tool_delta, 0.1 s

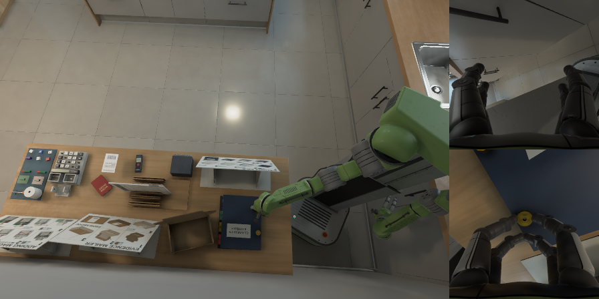R 197 1379 178, 0 100 0, -89 0 46, 20, tips 17 -16 147, 18 19 147, -18 5 142, -18 -7 143. L 976 1500 221, 53 57 62, -32 82 -48, 126, tips 19 74 147, 18 -74 146, -18 -74 147, -18 74 147. Base. Camera 2199, 0 93 36, 100 0 0

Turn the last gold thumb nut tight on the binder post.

R500498500500500511485t501516494i500477491m500491496r500509496 L500500500500500500500t500500500i500500500m500500500r500500500 B500500500
